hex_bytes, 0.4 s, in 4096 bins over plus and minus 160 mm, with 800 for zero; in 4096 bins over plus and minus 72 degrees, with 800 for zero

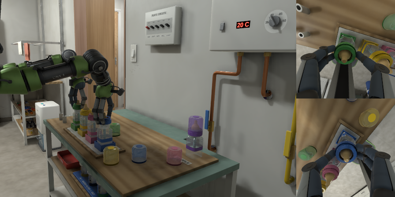R -168 253 910, -1 100 -1, -30 -1 -95, 47, tips 0 -32 145, 12 32 147, -12 32 147. L -342 253 1152, -1 100 3, 72 3 -69, 48, tips 0 33 145, 12 -32 146, -12 -32 147. Base. Camera 400, 0 18 98, 100 -2 0

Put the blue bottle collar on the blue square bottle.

7F8802840801806566BE680080080080080080080080080080180A8468097F355DBC9800800800800800800800800800800800800
